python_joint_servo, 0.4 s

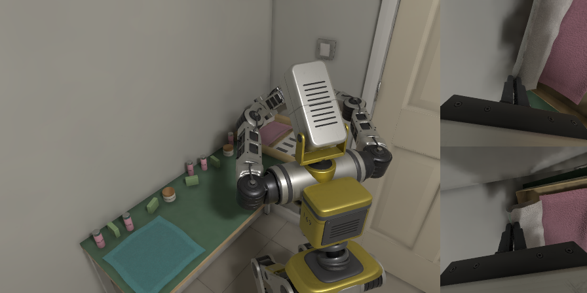R joints 100 25 -98 45 -69 46 -106, 733 -169 149, 63 39 -67, -57 -34 -75, 5. L joints 108 -16 -113 43 74 -83 0, 638 -15 155, 64 39 -66, -56 -35 -75, 4. Torso joints 231. Base. Camera -628 477 886, 81 -20 -56, -28 -96 -6
right.servo_j([1.739, 0.438, -1.710, 0.794, -1.202, 0.810, -1.846])
right.gripper.move(0.005)
left.servo_j([1.891, -0.273, -1.970, 0.746, 1.288, -1.451, 0.008])
left.gripper.move(0.004)
torso.move(0.231)
base.move(0.000, 0.000, 0.000)

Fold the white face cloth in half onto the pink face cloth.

right.servo_j([1.704, 0.392, -1.686, 0.716, -1.188, 0.784, -1.898])
right.gripper.move(0.000)
left.servo_j([1.861, -0.275, -1.993, 0.713, 1.254, -1.418, 0.004])
left.gripper.move(0.000)
